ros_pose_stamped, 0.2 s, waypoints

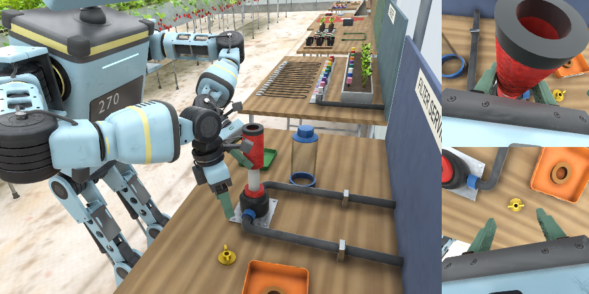R 526 -215 178, 18 4 -98, 60 -80 7, 72. L 546 -22 190, 79 -20 -58, -25 -97 -1, 56. Base. Camera 764 -762 648, -35 81 -47, 93 36 -7
right_pose: {position: {x: 0.5264, y: -0.2151, z: 0.1776}, orientation: {x: 0.944, y: 0.316, z: 0.092, w: 0.009}}
right_gripper: {position: 0.0720}
left_pose: {position: {x: 0.5463, y: -0.0224, z: 0.1897}, orientation: {x: 0.881, y: -0.114, z: 0.456, w: 0.052}}
left_gripper: {position: 0.0560}
base: {forward: 0.0000, left: 0.0000, turn_left: 0.000}

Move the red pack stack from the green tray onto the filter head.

right_pose: {position: {x: 0.5252, y: -0.2231, z: 0.1288}, orientation: {x: 0.962, y: 0.272, z: 0.016, w: 0.005}}
left_pose: {position: {x: 0.5463, y: -0.0224, z: 0.1587}, orientation: {x: 0.881, y: -0.114, z: 0.456, w: 0.052}}
left_gripper: {position: 0.0462}
